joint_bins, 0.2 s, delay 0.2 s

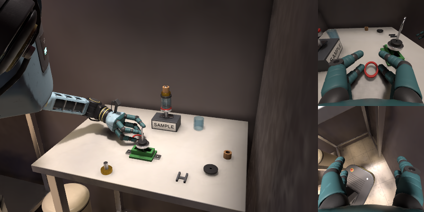R joints -41 14 -2 104 47 -33 45, 280 -193 818, 50 38 -78, 46 -88 -14, 112, tips 19 -66 131, 19 66 131, -19 66 131, -19 -66 131. L joints -21 18 17 77 108 -66 -23, 378 279 900, 64 -71 -29, -75 -66 0, 32, tips 19 24 131, 19 -24 131, -19 -23 131, -19 25 131. Torso joints 889. Base. Camera 139 -546 1401, 34 84 -42, 93 -38 -2

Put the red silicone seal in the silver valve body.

128 128 128 128 128 128 128 255 128 128 128 128 128 128 128 128 128 128 128 128 145 138 115 113 124 107 124 74 128 128 128 128 128 128 128 128 128 128 128 128 128 128 128 128
